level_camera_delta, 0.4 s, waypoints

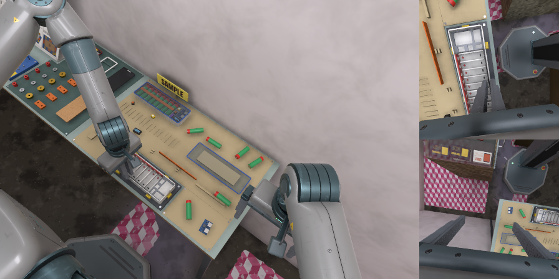R 185 646 169, 0 100 0, -80 0 60, 128. L -193 904 419, 0 100 0, -61 0 -80, 9. Base. Camera 949, 8 84 53, 100 -9 0

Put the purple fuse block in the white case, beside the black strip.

R500500500 L493488511500491500501 B500500500
